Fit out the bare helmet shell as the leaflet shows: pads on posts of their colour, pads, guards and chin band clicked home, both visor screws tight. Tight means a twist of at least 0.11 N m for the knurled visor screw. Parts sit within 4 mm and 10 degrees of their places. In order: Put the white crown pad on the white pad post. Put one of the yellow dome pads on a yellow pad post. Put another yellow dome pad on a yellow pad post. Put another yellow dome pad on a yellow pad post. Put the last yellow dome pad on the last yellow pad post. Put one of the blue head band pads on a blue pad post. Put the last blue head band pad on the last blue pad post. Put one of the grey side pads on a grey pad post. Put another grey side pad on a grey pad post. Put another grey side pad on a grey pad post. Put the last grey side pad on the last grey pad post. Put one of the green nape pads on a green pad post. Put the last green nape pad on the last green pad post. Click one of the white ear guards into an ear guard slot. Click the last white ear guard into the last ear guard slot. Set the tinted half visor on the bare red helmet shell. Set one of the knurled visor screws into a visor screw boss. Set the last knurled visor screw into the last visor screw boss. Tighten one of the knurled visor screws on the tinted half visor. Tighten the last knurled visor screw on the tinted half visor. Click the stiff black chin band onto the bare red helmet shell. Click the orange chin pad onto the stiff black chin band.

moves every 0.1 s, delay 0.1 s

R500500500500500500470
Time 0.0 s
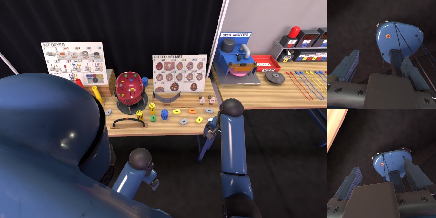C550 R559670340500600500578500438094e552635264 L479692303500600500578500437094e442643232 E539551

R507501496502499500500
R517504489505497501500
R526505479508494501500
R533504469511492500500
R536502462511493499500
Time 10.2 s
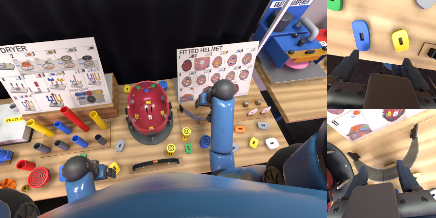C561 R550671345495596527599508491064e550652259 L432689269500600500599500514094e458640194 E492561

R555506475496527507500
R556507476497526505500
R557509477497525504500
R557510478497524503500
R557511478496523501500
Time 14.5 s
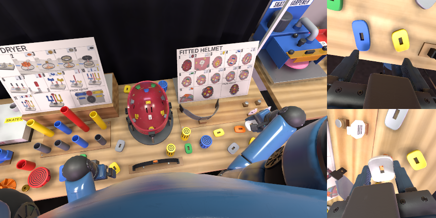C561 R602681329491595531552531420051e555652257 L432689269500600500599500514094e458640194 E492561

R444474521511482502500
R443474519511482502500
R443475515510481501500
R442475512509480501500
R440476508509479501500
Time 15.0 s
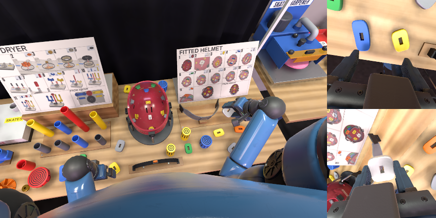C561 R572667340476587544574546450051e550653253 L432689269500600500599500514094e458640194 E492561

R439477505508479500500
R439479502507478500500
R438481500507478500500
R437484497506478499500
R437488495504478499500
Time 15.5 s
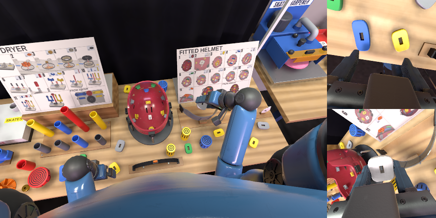C561 R538655342459580543586550490051e550653252 L432689269500600500599500514094e458640194 E492561

R438494494502478498500
R438500494500480496500
R438507495498482493500
R441515497496485491500
R445525500493489487500
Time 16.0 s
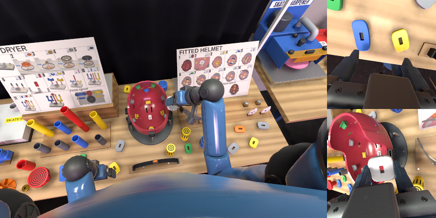C561 R504653339451583527587543525051e547652261 L432689269500600500599500514094e458640194 E492561

R451533503490494484500
R462540506489500480500
R473544508489505478500
R486542507491508479500
R497537506494508482500
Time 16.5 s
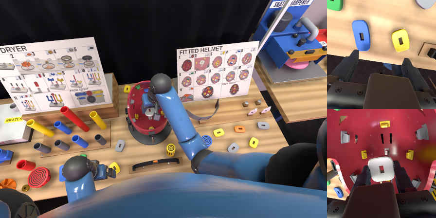C561 R480673341480598507595518525051e533648277 L432689269500600500599500514094e458640194 E492561

R503529504496506488500
R504521502498504494500
R502511502
hold
R500500500
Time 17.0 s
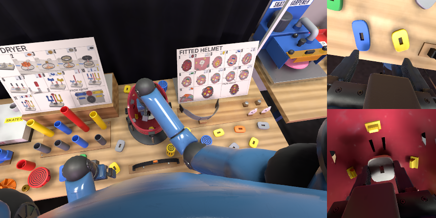C561 R480687343500600500599500515051e528645281 L432689269500600500599500514094e458640194 E492561

hold
R500501500
R500505500
R501510500499500499500
R501511500
R500509501
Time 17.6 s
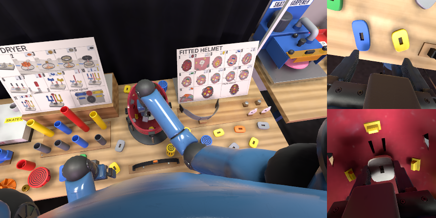C561 R480690343500600500599500515051e528645281 L432689269500600500599500514094e458640194 E492561

R500505500
hold
hold
R500503500
R500507500
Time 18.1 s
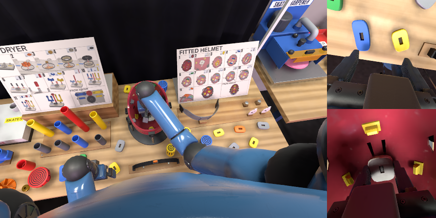C561 R480692343500600500599500515051e528646281 L432689269500600500599500514094e458640194 E492561

R500510500
R500513500
R500516500
R500518500
R500520500
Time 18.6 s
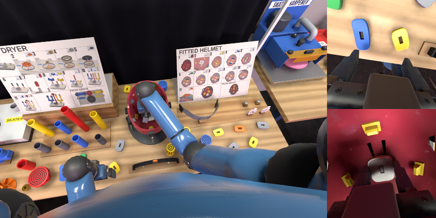C561 R480693344500600500599500515051e527645282 L432689269500600501599500514094e458640195 E492561

R500521500
R501522500
R501521499
R501517499
R500513499
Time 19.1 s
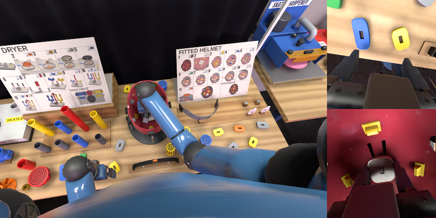C561 R480693345500600501599500515051e527646282 L432689270500600501599500514094e458640195 E492561

R500509499
R500504499
R500500499
R500497499
R500497500
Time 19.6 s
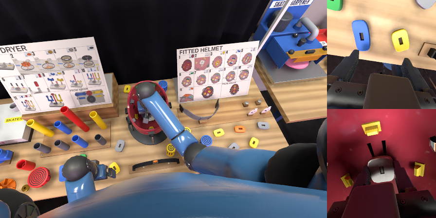C561 R480693343500600500599500515051e528646280 L432689269500600500599500514094e458640194 E492561

hold
hold
R500498500
R500498500500500500510 L500500500500500500472
R500499500500500500506
hold
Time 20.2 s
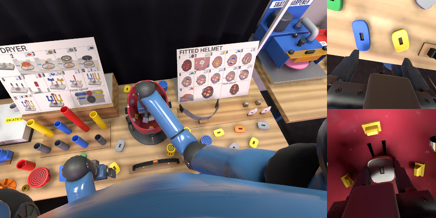C561 R480692343501600499599499515051e528645281 L432689269500600500599500514094e458640194 E492561

hold
hold
hold
hold
hold
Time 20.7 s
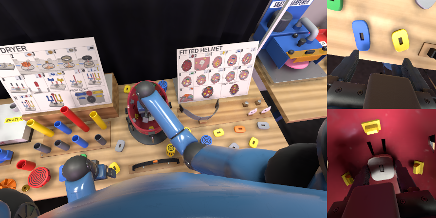C561 R480692343501600499599499515057e528645281 L432689269500600500599500514094e458640194 E492561

hold
hold
R500498500 L499500501500499500500
R500490500501500500500 L493496511503494502500
R500479500502500501500 L485490523505488505500
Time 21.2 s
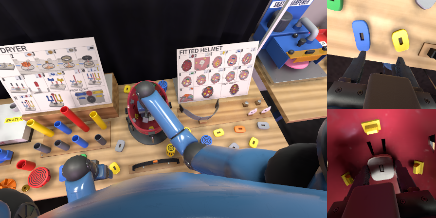C561 R480692343501600499599499515057e528645281 L432689269500600500599500514066e458640194 E492561

R503468500506500502500 L477484532507484507500
R507459501512499504500 L471478538509480509500
R514452500518499506500 L467473539510476510500
R522449500521499507500 L465469537511474510500
R531452502522499506500 L463468532512473509500
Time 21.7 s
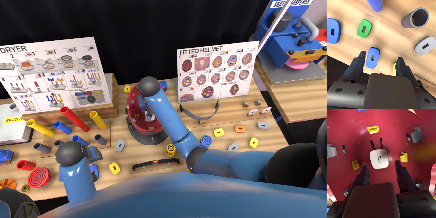C561 R484673343494598518599503516057e532648275 L419679287484598512588509547066e453647208 E492561

R538457505522499504500 L461469527513472507500
R545467513520499501500 L459472522514473504500
R549479521517500499500 L457473519516474502500
R548495529512500498500 L455474519519476499500
R544508533508500498500 L456475520522479498500
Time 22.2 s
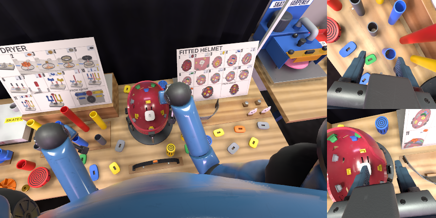C561 R505652349488584553598502519057e543652263 L396662301465591523551498586066e448652228 E492561

R539515532505501499500 L461475520522483498500
R535516528504501501500 L467474518521487498500
R531510520504501501500 L473475514517489499500
R526502513504502500500 L479479509512491500500
R515499506 L489487505507495501500
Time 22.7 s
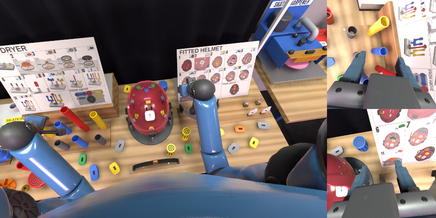C561 R526658364488578561598501519057e548652261 L376648311459580544522462590066e441653239 E492561

R505500502 L497496502
R501501500501500500500 L500500500500500500500
R500500500
hold
hold
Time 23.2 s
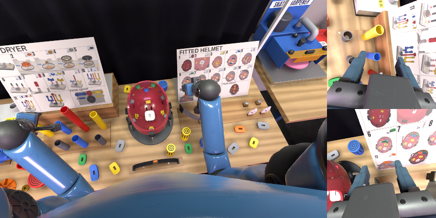C561 R530658366489577563598500518057e548652260 L373645312456577547518456588066e440653241 E492561

hold
hold
R500500500
L501500499
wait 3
R500502500 L500502500
R500508500e500509501 L500508500e500509500
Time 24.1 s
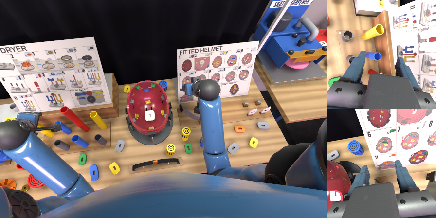C561 R529658366489577563598500517057e548652260 L373645312456577547518456588066e440653241 E492561

R500516500e500518501 L500516500e499518501
R500522500e500522500 L500522500e500522500
R500526500e500521498 L500525501e503521497
R500524500e500520498 L500524500e502520498
R500520500e500520500 L500521500e501520499
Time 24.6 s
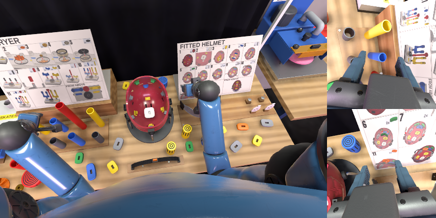C561 R530659366489577563598500517057e548651259 L373647312456577547518456588066e441652240 E492561

R500518500e500520501 L500518500e500520500
R500517500e500520501 L500517500e499520502
R500512500e499518503 L500512500e496519504
hold
hold
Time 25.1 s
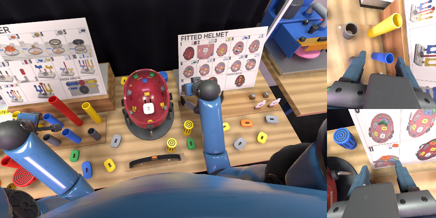C561 R529658366489577563598500517057e548652260 L373645312456577547518456588066e440652240 E492561

hold
hold
hold
R500500500 L501498514501501500500
L502493528503502499500
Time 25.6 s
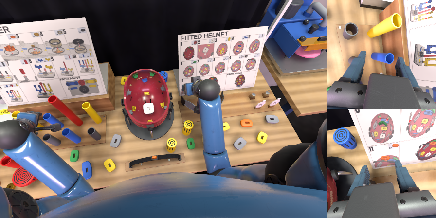C561 R529658366489577563598500517057e548652260 L373645313456577547518456588066e440653241 E492561

R500500500 L505482537506503501500
L510470541508504503500
L516462541509505504500
L521459540510505504500
L526458537510505504500
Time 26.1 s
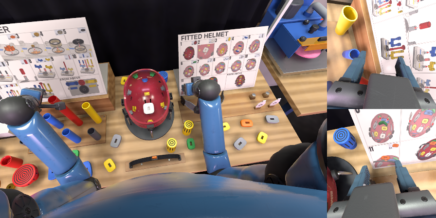C561 R530658366489577563598500517057e548652260 L379631334457568560526446580066e433651253 E492561

L530458535510506503500
L534459532509506503500
L537461530509506502500
L541465528508506501500
L544469527506506500500
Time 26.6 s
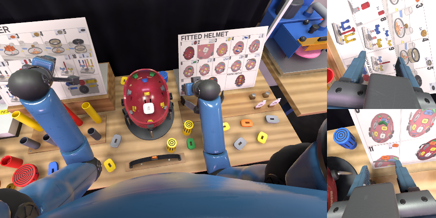C561 R529658366489577563598500517057e548652260 L397608353461554575537435566066e432646269 E492561

L547474526504506499500
L550480526503505498500
L552488527500505497500
L552497529496505497500
L549508530492503497500
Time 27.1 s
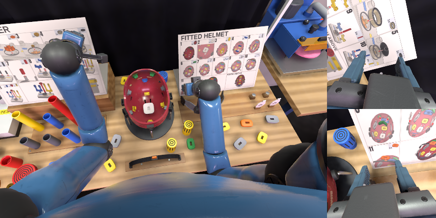C561 R529658366489577563598500517057e548652260 L425597368471552580541431560066e441640284 E492561

L546518530489502497500
L541528530486501497500
L535535529484499498500
L527542528482498498500
L520549526481497498500
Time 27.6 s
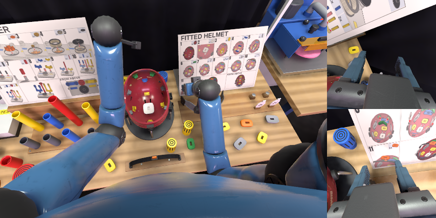C561 R529658366489577563598500517057e548652260 L448612384474572564538447575066e453631295 E492561

L511554522481496497500
L504556517481495496500
L496558512482494496500
L490558507482492495500
L485555501483491494500
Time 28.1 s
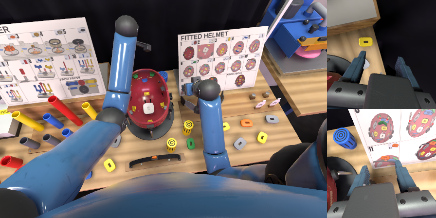C561 R529658366489577563598500517057e548652260 L451642394474591531527476593066e455623304 E492561

L483551498485491494500
L483543495488492494500
L486534493491493494500
L490525494494494496500
L493518496496496498500
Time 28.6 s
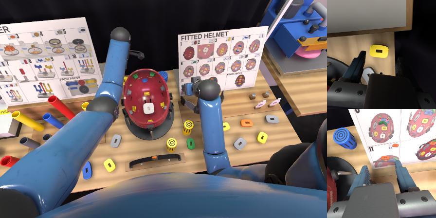C561 R530658366489577563598500517057e548652260 L443666392481598504511498599066e449616310 E492561

L497509498
L499503499500500499500
hold
hold
hold
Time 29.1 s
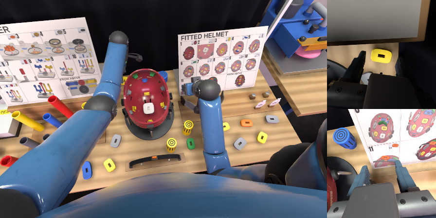C561 R529658366489577563598500517057e548652260 L442670392483599502509500600066e447615311 E492561

hold
L501510500
L502519501
L501520501500499500500
L500515500
L500508500
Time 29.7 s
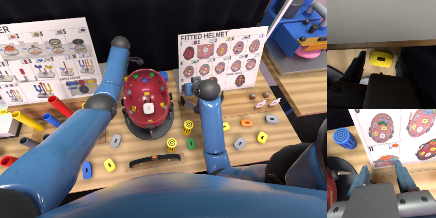C561 R529658366489577563598500517057e548652260 L442677392483598501508500600066e448614311 E492561

hold
hold
L500500499
hold
L500500500500500500460
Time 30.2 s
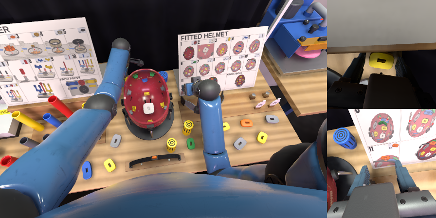C561 R529658366489577563598500517057e548652260 L442679392483598501508500600066e448614312 E492561

L500499500500500500460
L500499500500500500460
hold
L500500500500500500460
L500500500500500500490
L500498500500500500490
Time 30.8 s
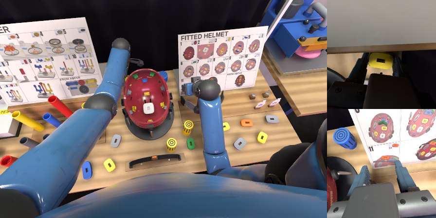C561 R529658366489577563598500517057e548652260 L442679392483599501508500600053e448614312 E492561

L500489500501500500490
L501478501502500500500
L503466502507500499500
L506456503512500497500
L508452500517501496500
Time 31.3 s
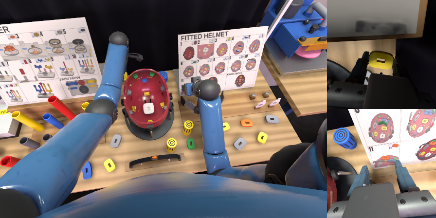C561 R529658366489577563598500518057e548652260 L443667393484598509508492599053e448618309 E492561

L509450497520501497500
L509450492522502497500
L509449487524503496500
L508448482526504496500
L506447477529504495500
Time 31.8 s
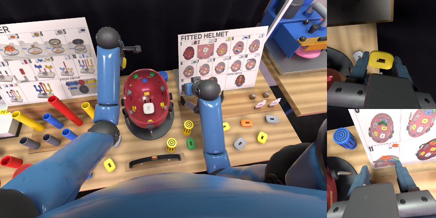C561 R529658366489577563598500518057e548652260 L448639389492587549510452587053e447632296 E492561

L503449473529504495500
L501454472526504496500
L500462474521504497500
L501470477516503497500
L501480483510502498500
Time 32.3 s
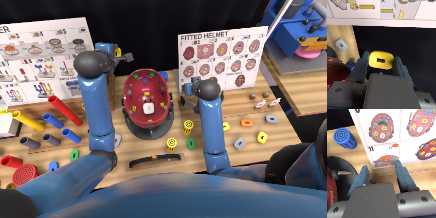C561 R529658366489577563598500518057e548652260 L449614374503555583510417555053e445644277 E492561

L500491493
L500498499501500500500
hold
hold
R500499500 L500498500
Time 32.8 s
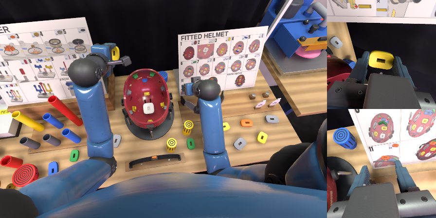C561 R529658366489577563598500517057e548652260 L449611371504550587509414549053e445646273 E492561

R500495500e500496500 L500495500e500496501
R500491500e500491500 L500491500e500491500
R500486500e500486500 L500487500e500486499
R500482499e500482500 L500482499e500482499
R500478499e500480501 L500478499e500479501
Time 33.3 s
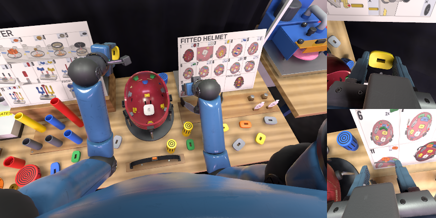C561 R529657366489577563598500517057e548653260 L449610371504550586509414549053e445646273 E492561

R500475500e499479503 L500475500e500478504
R500476500e500480503 L500476500e500478504
R500479500e500480501 L500479500e500480501
R500481500e500480500 L500480500e500480500
R500480499e500480500 L500480500e500480500
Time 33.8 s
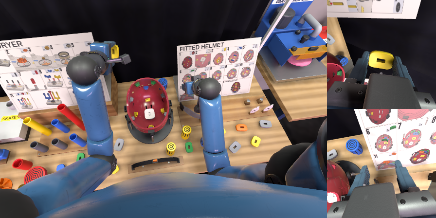C561 R529656366489577563598500517057e548653261 L449609371504550586509414550053e445646274 E492561

R500480499e500480499 L500481499e500481499
R500480500e500480500 L500480499e500480499
R500479500e500480500 L500479500e500479500
R500480500e500480500 L500480500e500480500
R500482500e500481499 L500481500e500481499
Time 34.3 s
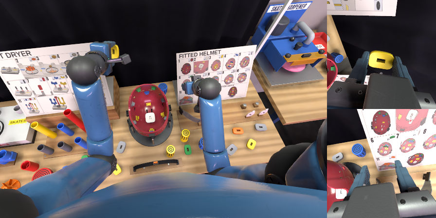C561 R529656366489577563598500518057e548653261 L449609371504550586509414549053e445646274 E492561

R500480500e500480500 L500480500e500480500
R500479499e500480501 L500479500e500480501
R500480500e500480500 L500480500e500480500
R500481500e500480500 L500480500e500480499
R500480500e500480500 L500480499e500480499
